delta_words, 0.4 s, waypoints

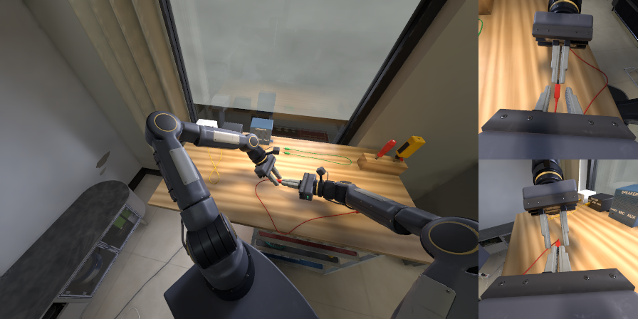R 202 598 398, -84 35 43, 47 5 88, 3. L 172 598 411, 61 73 -31, -45 0 -89, 29. Base. Camera 701, 0 75 67, 100 0 0

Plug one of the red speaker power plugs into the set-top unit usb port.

R down 1 tipnear 39 cw 16 tipleft 20 close 3 L right 1 down 2 tipnear 1 tipright 1 B500500500
